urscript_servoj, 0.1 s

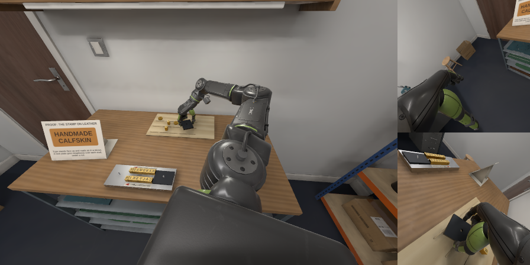R joints 100 100 -109 71 128 -71 -76, 316 -613 68, -2 3 -100, 79 62 0, 36, tips 15 11 124, 14 79 125, 6 45 63, -10 43 57, -22 42 51. L joints 103 82 -54 121 94 -103 39, 349 350 345, 0 0 -100, -100 0 0, 96, tips 15 12 123, 21 -106 124, 4 -106 125, -13 -107 122, -28 -104 102. Torso joints 363. Base. Head -70 42. Camera 48 -80 538, 25 -69 -67, -94 -34 0
servoj([1.7447, 1.7484, -1.8970, 1.2343, 2.2367, -1.2340, -1.3307]) # right
rq_move(159) # right
set_thumb([0.015, 0.011, 0.124]) # right
set_index([0.014, 0.079, 0.125]) # right
set_middle([0.006, 0.045, 0.063]) # right
set_ring([-0.010, 0.043, 0.057]) # right
set_little([-0.022, 0.042, 0.051]) # right
servoj([1.8022, 1.4274, -0.9380, 2.1192, 1.6394, -1.7913, 0.6819]) # left
rq_move(0) # left
set_thumb([0.015, 0.012, 0.123]) # left
set_index([0.021, -0.106, 0.124]) # left
set_middle([0.004, -0.106, 0.125]) # left
set_ring([-0.013, -0.107, 0.122]) # left
set_little([-0.028, -0.104, 0.102]) # left
set_torso([0.363])
set_base([0.000, 0.000, 0.0000])
set_head([-1.2222, 0.7382])

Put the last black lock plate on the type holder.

servoj([1.7244, 1.7046, -1.8879, 1.3670, 2.2386, -1.2221, -1.3433]) # right
rq_move(200) # right
set_thumb([0.016, 0.020, 0.124]) # right
set_index([0.016, 0.070, 0.124]) # right
set_little([-0.021, 0.041, 0.051]) # right
servoj([1.8019, 1.4281, -0.9381, 2.1192, 1.6396, -1.7904, 0.6815]) # left
